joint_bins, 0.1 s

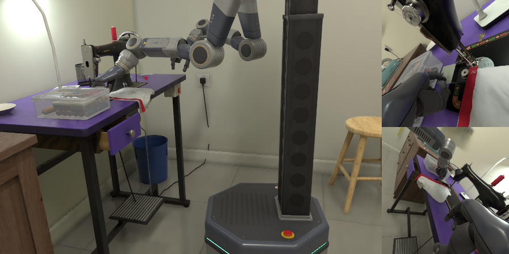R joints 26 -5 15 107 56 -94 -77, 373 -244 826, 21 21 -95, 68 67 30, 31, tips 15 15 124, 15 79 125, 6 44 74, -10 40 66, -21 39 60. L joints -20 30 -7 60 -38 -68 60, 603 103 762, 9 15 -98, -88 -45 -15, 0, tips 33 -78 95, 29 -110 121, 5 -40 64, -10 -37 59, -22 -37 54. Torso joints 582. Base. Camera 107 1309 1067, 14 -94 -32, -99 -13 -5

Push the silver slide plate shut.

128 128 128 128 128 128 128 83 128 128 128 128 128 128 128 128 128 128 128 128 128 128 128 126 129 128 126 128 128 132 0 128 128 128 128 128 128 128 128 128 128 128 128 128 128 128 128 128 128 128
